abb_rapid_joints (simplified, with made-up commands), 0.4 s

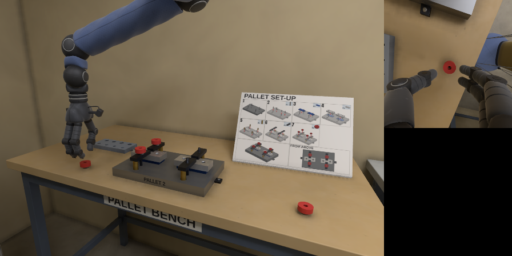R joints 90 27 -116 118 -67 -12 4, 584 -66 931, 0 0 -100, -100 8 0, 49, tips 0 -36 176, 15 35 178, -15 35 178. Torso joints 874. Base. Camera -187 -543 1239, 96 10 -26, 10 -99 1
MoveAbsJ [89.7,26.6,-115.5,117.8,-67.1,-12.2,3.6], v10, fine, tool0;
g_MoveTo 48.9;
Set_thumb [0.0,-36.3,176.1];
Set_index [15.2,35.1,177.6];
Set_middle [-15.2,35.2,177.9];
Set_torso [873.7];
Set_base [0.0,0.0,0.0];

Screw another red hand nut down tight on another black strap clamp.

MoveAbsJ [89.5,26.5,-115.6,117.6,-67.0,-12.3,2.5], v10, fine, tool0;
g_MoveTo 48.8;
Set_thumb [0.0,-36.4,176.0];
Set_index [15.2,35.2,177.5];
Set_middle [-15.2,35.3,177.9];
